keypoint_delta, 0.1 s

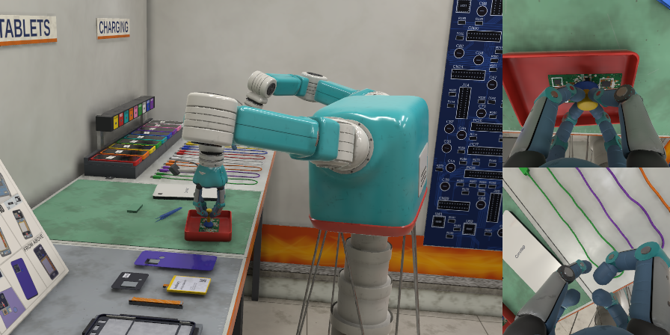R -34 388 1756, -35 94 2, 94 35 -2, 6, tips 0 0 123, 19 0 91, 0 19 91, -19 0 91. L -85 461 1328, -2 100 6, -73 -6 69, 11, tips 0 12 120, 11 0 120, 0 -12 120, -13 0 121. Base. Camera 1303, 1 25 97, 100 -4 0

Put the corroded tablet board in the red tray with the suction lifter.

R499500500496499501505502500i500500501m500501500r500500501 L500504515510503464494498479t501472477i461500457m502539460r540499460 B500500500
